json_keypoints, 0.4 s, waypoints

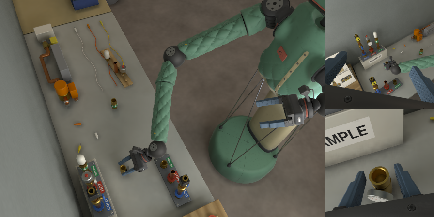R 1007 34 57, 85 -8 -51, -9 -100 0, 51. L 567 260 660, 83 -42 -38, -55 -75 -38, 110. Base. Camera 1135 555 1523, -27 -44 -86, -90 43 6
{"right": {"points": [904.4, 43.2, 118.2, 1010.3, 68.8, 56.7, 1003.6, -1.4, 56.5]}, "left": {"points": [468.0, 310.0, 706.1, 531.2, 211.4, 636.1, 602.8, 308.3, 684.8]}, "base": [0.0, 0.0, 0.000]}

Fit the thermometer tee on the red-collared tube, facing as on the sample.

{"right": {"points": [904.7, 44.8, 118.1, 1008.6, 49.9, 56.4, 1005.6, 19.5, 56.3]}, "left": {"points": [468.1, 310.0, 706.0, 531.3, 211.4, 635.9, 602.9, 308.3, 684.8]}, "base": [-0.1, 0.1, 0.000]}
